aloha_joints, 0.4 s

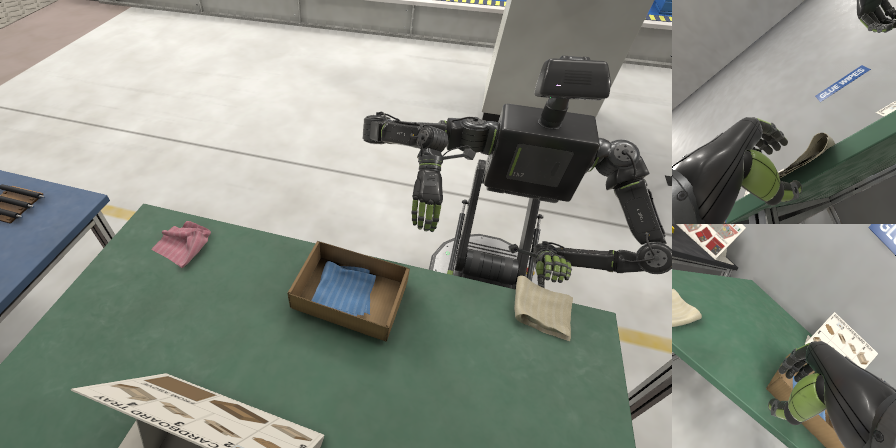R joints 102 76 -71 122 77 -73 39, 462 -289 166, 25 5 -97, 95 17 26, 40, tips 15 19 125, 21 74 126, 4 74 126, -12 75 121, -27 77 109. L joints 58 30 -115 114 -75 -106 105, 447 64 0, 100 -8 -6, -6 -1 -100, 57, tips 15 -11 124, 21 -83 125, 4 -82 125, -12 -83 122, -28 -85 109. Torso joints 240. Base. Camera 1294 -276 1014, -64 -22 -73, -31 95 -2
[1.021, 0.522, -2.002, 1.998, -1.318, -1.846, 1.838, 0.59, 0.015, -0.011, 0.124, 0.021, -0.083, 0.125, 0.004, -0.082, 0.125, -0.012, -0.083, 0.122, -0.028, -0.085, 0.109, 1.774, 1.324, -1.239, 2.126, 1.347, -1.269, 0.675, 0.41, 0.015, 0.019, 0.125, 0.021, 0.074, 0.126, 0.004, 0.074, 0.126, -0.012, 0.075, 0.121, -0.027, 0.077, 0.109, 0.240, 0.000, 0.000, 0.000]

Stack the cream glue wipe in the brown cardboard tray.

[1.000, 0.534, -1.952, 1.970, -1.325, -1.794, 1.851, 0.59, 0.015, -0.011, 0.124, 0.021, -0.083, 0.125, 0.004, -0.082, 0.125, -0.012, -0.083, 0.122, -0.028, -0.085, 0.109, 1.773, 1.325, -1.239, 2.127, 1.346, -1.268, 0.676, 0.42, 0.015, 0.020, 0.125, 0.021, 0.074, 0.126, 0.004, 0.074, 0.126, -0.012, 0.075, 0.121, -0.027, 0.076, 0.109, 0.241, 0.000, 0.000, 0.000]
